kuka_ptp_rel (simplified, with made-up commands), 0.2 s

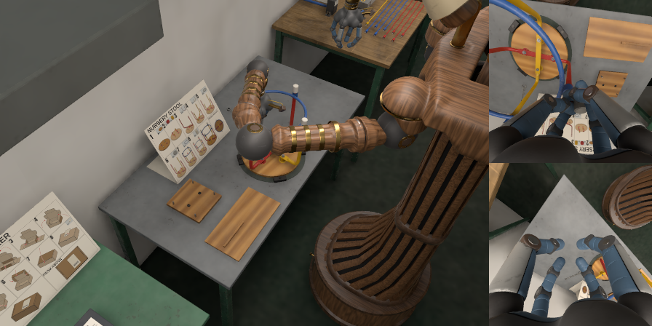R joints 83 88 -84 119 91 -96 -52, 539 -474 389, 0 0 -100, 4 100 0, 40, tips 0 -30 179, 30 0 179, 0 30 179, -30 0 179. L joints 48 94 -97 114 90 -82 27, 617 192 324, 0 0 -100, -78 63 0, 0, tips 0 -8 168, -21 -16 153, -27 -14 176, 0 26 168. Torso joints 383. Base. Camera -38 1306 1579, 35 -55 -75, -84 -54 1

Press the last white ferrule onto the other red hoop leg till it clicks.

R: GRIP(40.3)
L: SET_thumb({thumb_x 0.0, thumb_y 8.5, thumb_z 7.5})
L: SET_index({index_x 6.2, index_y -2.2, index_z 2.3})
L: SET_middle({middle_x -2.5, middle_y -9.6, middle_z 11.0})
L: SET_ring({ring_x -10.5, ring_y 4.4, ring_z 11.1})
